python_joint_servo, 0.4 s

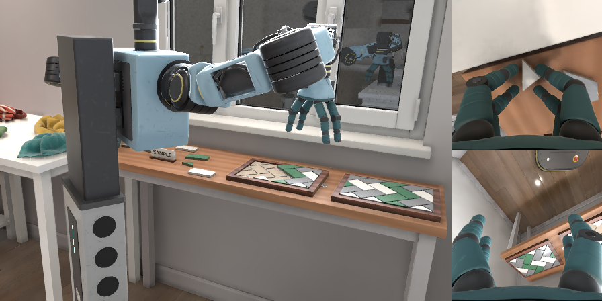R joints -10 106 28 126 113 -94 -48, 352 -311 275, 0 0 -100, 0 100 0, 112, tips 19 -66 131, 19 66 131, -19 66 131, -19 -66 131. L joints 95 129 -114 92 -94 70 -19, 135 654 26, 0 0 -100, 96 28 0, 22, tips 19 19 131, 19 -19 131, -19 -19 131, -19 19 131. Torso joints 690. Base. Camera -346 -1018 506, 51 81 -28, 85 -53 3
right.servo_j([-0.181, 1.852, 0.495, 2.198, 1.975, -1.647, -0.832])
right.gripper.move(0.112)
right.move_thumb(0.019, -0.066, 0.131)
right.move_index(0.019, 0.066, 0.131)
right.move_middle(-0.019, 0.066, 0.131)
right.move_ring(-0.019, -0.066, 0.131)
left.servo_j([1.654, 2.255, -1.991, 1.611, -1.642, 1.216, -0.338])
left.gripper.move(0.022)
left.move_thumb(0.019, 0.019, 0.131)
left.move_index(0.019, -0.019, 0.131)
left.move_middle(-0.019, -0.019, 0.131)
left.move_ring(-0.019, 0.019, 0.131)
torso.move(0.690)
base.move(0.000, 0.000, 0.000)

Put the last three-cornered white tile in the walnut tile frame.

left.servo_j([1.663, 2.244, -2.028, 1.595, -1.642, 1.183, -0.339])
